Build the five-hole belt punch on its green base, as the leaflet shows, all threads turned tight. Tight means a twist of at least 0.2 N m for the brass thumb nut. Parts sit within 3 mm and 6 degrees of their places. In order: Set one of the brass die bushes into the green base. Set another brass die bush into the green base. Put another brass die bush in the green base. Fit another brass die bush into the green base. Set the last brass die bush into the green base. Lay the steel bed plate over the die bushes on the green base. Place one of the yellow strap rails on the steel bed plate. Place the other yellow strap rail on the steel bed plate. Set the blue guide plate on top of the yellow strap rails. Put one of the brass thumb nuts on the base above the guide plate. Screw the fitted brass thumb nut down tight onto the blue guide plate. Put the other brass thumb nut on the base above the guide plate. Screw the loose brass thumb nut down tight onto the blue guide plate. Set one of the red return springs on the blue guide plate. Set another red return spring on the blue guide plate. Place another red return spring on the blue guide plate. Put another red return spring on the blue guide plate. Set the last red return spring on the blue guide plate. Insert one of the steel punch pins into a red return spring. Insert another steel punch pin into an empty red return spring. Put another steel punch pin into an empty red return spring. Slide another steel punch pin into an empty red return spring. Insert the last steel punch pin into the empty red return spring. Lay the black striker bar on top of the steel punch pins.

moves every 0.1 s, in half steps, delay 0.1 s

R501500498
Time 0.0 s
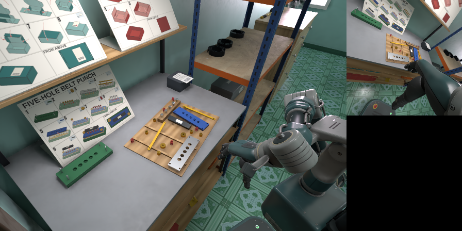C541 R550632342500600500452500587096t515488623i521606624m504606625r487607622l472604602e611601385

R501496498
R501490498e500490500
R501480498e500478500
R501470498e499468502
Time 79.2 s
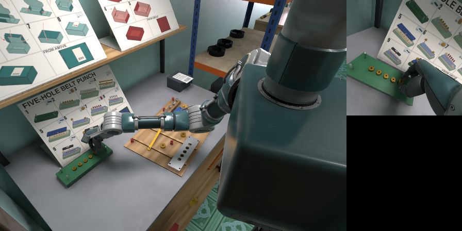C541 R421673390488599488421498561004t518533624i516559626m506545562r490543556l478542551e529626391

R503502500501500498500t499508498
R502502497504500498500
R500502497509500494500
R497500493511500491500
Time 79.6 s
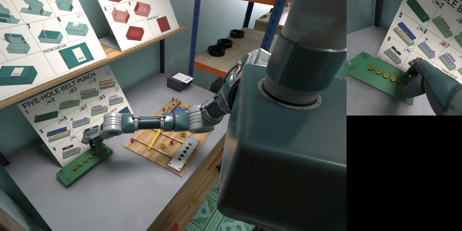C541 R422674390490599489421498561005t517532624i516559625m506545562r490543556l478542551e529626391

R497498493512500489500
R497498493513500492500
R499498494509500494500
hold
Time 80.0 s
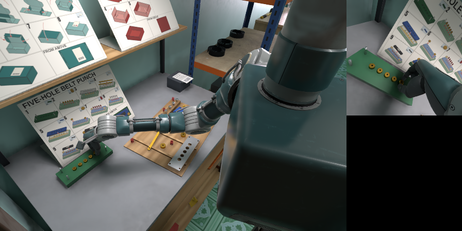C541 R421674389496600498421498561005t517532624i516559625m506545562r490543556l478542551e525626390

R501498498
hold
Rt500506498i501494498
Rt500502500i500498500
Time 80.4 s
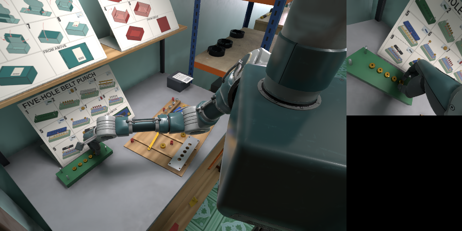C541 R421674389497600499421498561005t517532624i516559625m506545562r490543556l478542551e525626389

Rt500499500i500501500
Rt500499500i500501500
Rt500498500i500502500
Rt500498500i500502500
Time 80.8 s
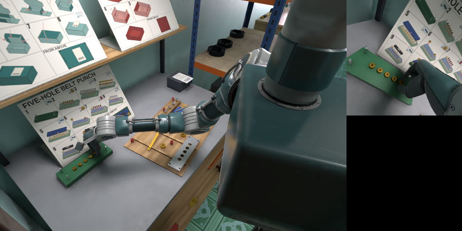C541 R421674389497600499421498561007t517531625i516560626m506545562r490543556l478542551e525626389

Rt500497500i499505500m500500501r500499501l500500501
Rt499498500m500499505r500498504l501498503
Rm500499504l501497504
Rt499500500m500499507r500499506l500499504
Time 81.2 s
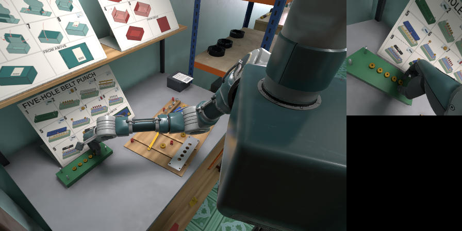C541 R421674390497600499421498561012t517528625i515564626m506545564r490542557l478542552e525626389

Rt499500500l500500503
Rm500501504r500500502l500500503
Rm500500502r500500502
Rm500500502r500500502
Rm500500502r500500502l501500501
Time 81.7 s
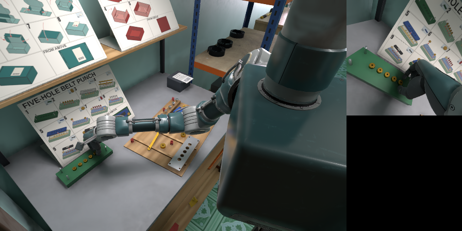C541 R421674390497600499421498561012t515528625i515566626m506544572r490541563l478540558e525626389

R501496498m500500502r500500502
R501480498
R501462498r500499501l500499501
R501454498
R501460498
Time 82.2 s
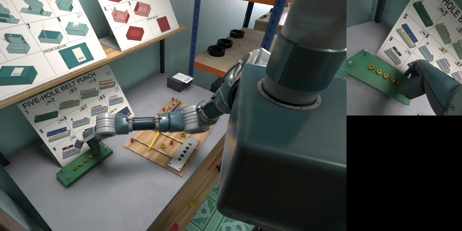C541 R421671390497600499421498561012t515528625i515566626m507543574r490541566l479539559e524625390

R501476498
hold
hold
hold
